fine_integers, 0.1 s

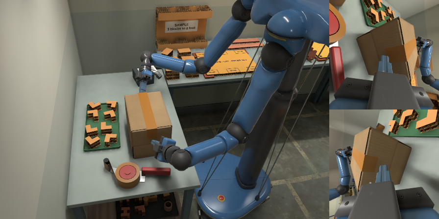R 582 -90 152, 14 88 -46, 50 -47 -73, 0. L 527 263 151, 39 -80 -46, -34 -59 73, 0. Base. Camera 567 1056 1048, -7 -75 -66, -100 7 3
58215,-9049,15220,-20348,-4617,-4642,0,52690,26290,15114,21095,-1463,6477,0,0,0,0

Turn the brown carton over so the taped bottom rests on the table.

58156,-8592,14697,-20350,-4615,-4639,0,52791,25791,14633,21094,-1462,6469,10,-4,-6,1
